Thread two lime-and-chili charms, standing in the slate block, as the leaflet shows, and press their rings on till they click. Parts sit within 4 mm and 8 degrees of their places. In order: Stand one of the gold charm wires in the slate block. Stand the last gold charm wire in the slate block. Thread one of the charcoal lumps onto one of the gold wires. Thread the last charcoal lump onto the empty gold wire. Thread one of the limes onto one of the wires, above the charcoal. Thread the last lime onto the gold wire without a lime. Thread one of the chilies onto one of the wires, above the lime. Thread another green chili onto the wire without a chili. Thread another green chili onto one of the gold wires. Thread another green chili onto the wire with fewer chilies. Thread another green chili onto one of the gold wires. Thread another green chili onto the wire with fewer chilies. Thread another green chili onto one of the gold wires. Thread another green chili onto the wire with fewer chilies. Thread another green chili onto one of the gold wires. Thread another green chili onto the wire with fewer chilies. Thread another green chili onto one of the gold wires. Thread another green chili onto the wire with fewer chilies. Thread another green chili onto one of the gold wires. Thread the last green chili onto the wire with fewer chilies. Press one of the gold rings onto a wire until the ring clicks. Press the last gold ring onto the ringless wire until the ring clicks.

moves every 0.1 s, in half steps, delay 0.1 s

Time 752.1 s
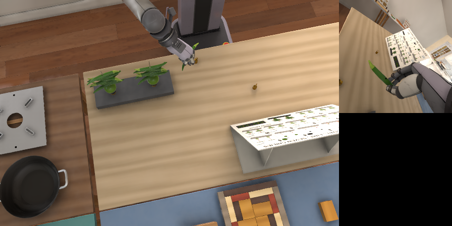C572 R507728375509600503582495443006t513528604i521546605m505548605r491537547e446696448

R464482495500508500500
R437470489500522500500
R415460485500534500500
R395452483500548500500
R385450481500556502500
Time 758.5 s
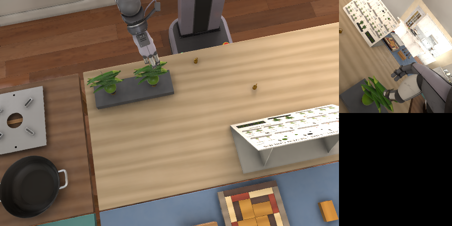C572 R485720376505600497538495407034t513516605i520562605m505562605r491534555e439700461

R619536567503484505500
R612562563503484505500
R599588558503484505500
R587606554503484505500
R576616550503484505500
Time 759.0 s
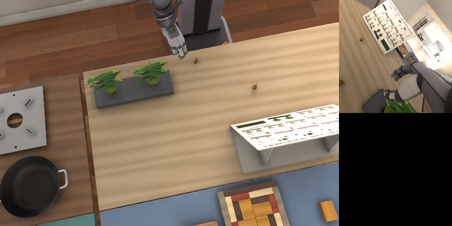C572 R503732386502600499546498411034t513516605i520562605m505563605r491534555e439700460

R569622544503486505500e503516484
R559624540502488502500
R552624535
R539608528
R529588520500498500500
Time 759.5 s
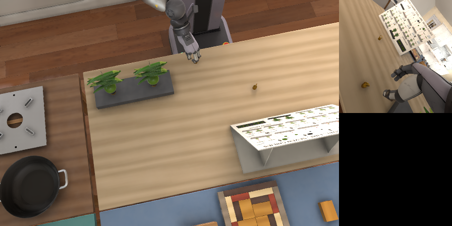C572 R514756394500600500552500415034t513516605i520562605m505563605r491534555e441703456

R516556513
hold
R504510503
hold
hold
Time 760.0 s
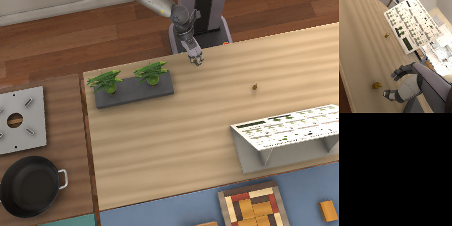C572 R516763395500600500553500415034t513516605i520562605m505563605r491534555e441704454

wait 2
R505510503500486500500t500504500i500498500m500499500
R511522508500472500500t500509498i500496499m500497499r500500499
R516536513500472500500t500504500i500499500m500499500r500500501
R519540516t500499500i500499500m500498500r500500501
R516532513
